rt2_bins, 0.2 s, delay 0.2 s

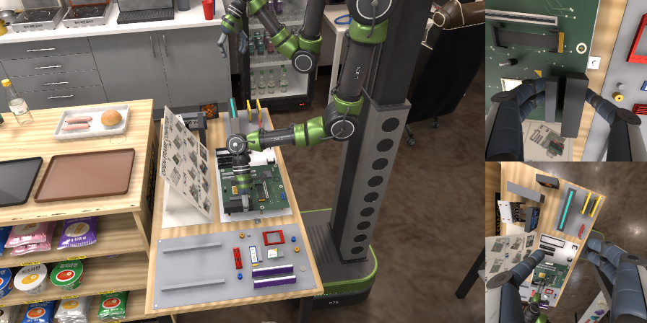R 392 -316 405, 0 0 -100, -91 -41 0, 65, tips 0 -42 145, 12 40 146, -12 40 146. L 419 208 58, -2 -4 -100, -1 100 -4, 48, tips 0 32 144, 12 -34 147, -12 -34 146. Base. Camera 487 1142 1068, -6 -75 -65, -99 11 -4

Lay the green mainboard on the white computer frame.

0 128 128 128 128 128 128 123 128 128 128 128 128 128 128 128 128 129 128 127 128 131 128 188 128 128 128 128 128 128 128 128 128 128 128 128
